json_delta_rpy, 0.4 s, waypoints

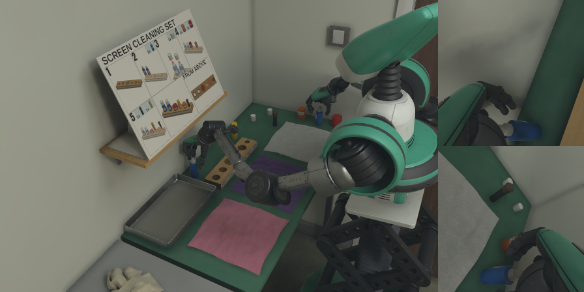R 351 -505 78, -1 -26 -97, 100 -1 -1, 52, tips 15 13 124, 24 81 125, 6 80 125, -10 40 66, -22 39 60. L 658 31 72, 13 22 -97, -86 51 0, 52, tips 15 -13 124, 24 -81 125, 6 -81 125, -10 -40 66, -22 -39 60. Base. Camera -90 1070 1029, 43 -70 -57, -87 -49 -5

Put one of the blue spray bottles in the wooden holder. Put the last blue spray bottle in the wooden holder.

{"right": {"position": {"x": 0.0, "y": -9.0, "z": -12.6}, "thumb": {"thumb_x": 0.2, "thumb_y": 0.2, "thumb_z": 0.0}, "index": {"index_x": 0.0, "index_y": -0.1, "index_z": 0.0}, "middle": {"middle_x": 0.0, "middle_y": -0.4, "middle_z": 0.2}, "ring": {"ring_x": -0.1, "ring_y": 0.5, "ring_z": 0.0}, "little": {"little_x": 0.4, "little_y": 0.0, "little_z": -0.2}}, "left": {"position": {"x": 3.7, "y": 7.3, "z": -10.4}, "thumb": {"thumb_x": 0.1, "thumb_y": 0.3, "thumb_z": 0.0}, "index": {"index_x": 0.0, "index_y": -0.3, "index_z": 0.0}, "middle": {"middle_x": 0.0, "middle_y": 0.5, "middle_z": 0.2}, "ring": {"ring_x": 0.2, "ring_y": -0.1, "ring_z": 0.3}, "little": {"little_x": 0.3, "little_y": 0.0, "little_z": -0.2}}, "base": {"forward": 0.1, "left": 0.0, "turn_left": 0.0}}
